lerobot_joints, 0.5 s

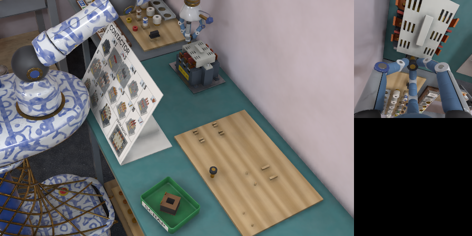R joints 2 60 27 46 -24 78 -151, 680 93 991, 0 -1 -100, -98 19 0, 19, tips 0 -18 146, 15 8 146, -15 8 146. Torso joints 576. Base. Camera -57 -1099 2006, 35 59 -73, 88 -47 4
{"j1.pos": 1.6, "j2.pos": 59.7, "j3.pos": 26.9, "j4.pos": 46.4, "j5.pos": -24.0, "j6.pos": 77.9, "j7.pos": -150.9, "grip.pos": 13, "thumb_x.pos": 0.0, "thumb_y.pos": -18.3, "thumb_z.pos": 146.2, "index_x.pos": 14.9, "index_y.pos": 8.4, "index_z.pos": 146.3, "middle_x.pos": -15.1, "middle_y.pos": 8.3, "middle_z.pos": 146.3, "t1.pos": 575.9, "forward.pos": 0.0, "left.pos": 0.0, "turn_left.pos": 0.0}

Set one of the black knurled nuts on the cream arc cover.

{"j1.pos": 1.6, "j2.pos": 59.9, "j3.pos": 26.9, "j4.pos": 46.4, "j5.pos": -24.0, "j6.pos": 77.8, "j7.pos": -150.9, "grip.pos": 3, "thumb_x.pos": 0.0, "thumb_y.pos": -5.5, "thumb_z.pos": 140.5, "index_x.pos": -1.1, "index_y.pos": -0.2, "index_z.pos": 137.2, "middle_x.pos": 0.2, "middle_y.pos": -2.2, "middle_z.pos": 137.3, "t1.pos": 575.8, "forward.pos": 0.0, "left.pos": 0.0, "turn_left.pos": 0.0}
